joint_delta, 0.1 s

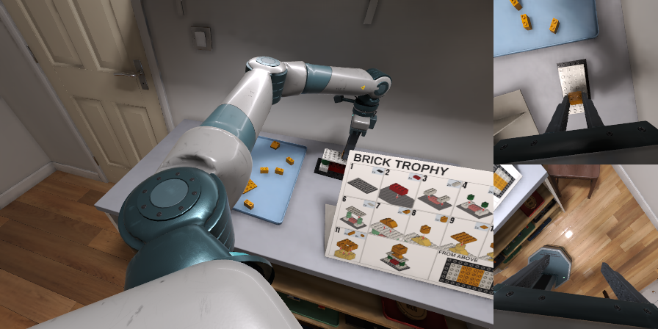R joints 108 59 -89 130 -72 97 -107, 440 -280 246, 0 0 -100, 0 -100 0, 128. L joints 94 56 -101 71 -85 83 -32, 671 526 94, 0 0 -100, 72 69 0, 30. Torso joints 664. Base. Head 68 41. Camera 86 78 597, 28 70 -66, 93 -38 0

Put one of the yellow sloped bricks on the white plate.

R499498499497500500499500 L488497499495499489497470 B500500500
